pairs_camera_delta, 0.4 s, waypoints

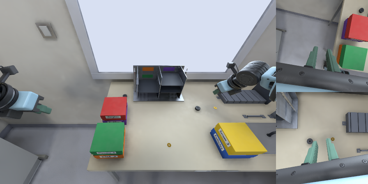R 441 -3 603, 9 31 95, 96 -28 0, 24. L -344 67 398, 0 40 92, 100 1 -1, 24. Base. Head 0 44. Camera 592, 0 -72 -69

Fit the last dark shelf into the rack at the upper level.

R: position x=+64 y=-5 z=-26 rotation rx=-12.2 ry=+1.9 rz=+15.9 | L: position x=+0 y=+0 z=+0 | base forward=+0 left=+0 turn_left=+0.0 | head pan=-0.1 tilt=+0.0
